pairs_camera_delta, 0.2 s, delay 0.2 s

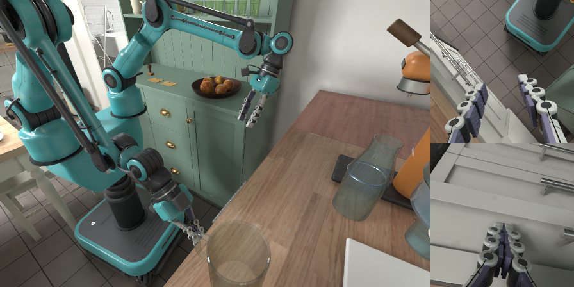R -31 262 534, 55 83 11, 58 -48 66, 0. L 112 -88 727, -37 85 38, -41 -52 75, 45. Camera 1328, -1 -82 -58

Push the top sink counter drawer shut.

R: position x=+41 y=+17 z=-25 rotation rx=-3.8 ry=+3.0 rz=-4.2 grip=+1 | L: position x=+0 y=+0 z=+0
